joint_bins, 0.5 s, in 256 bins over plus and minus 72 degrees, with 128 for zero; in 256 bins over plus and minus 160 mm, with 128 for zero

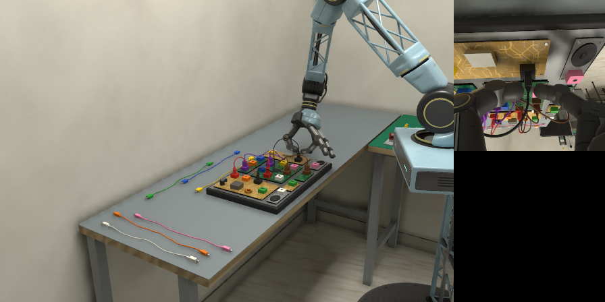R joints 19 39 -30 122 57 55 116, 499 -255 69, 16 44 -89, -89 46 6, 12, tips 0 -20 157, 30 126 155, 0 16 159, -30 126 155. Torso joints 497. Base. Camera 443 1474 739, 18 -92 -36, -98 -19 -3

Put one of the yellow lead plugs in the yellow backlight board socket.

111 115 114 131 110 118 149 56 128 123 129 128 127 128 128 132 129 128 127 129 128 128 128 128
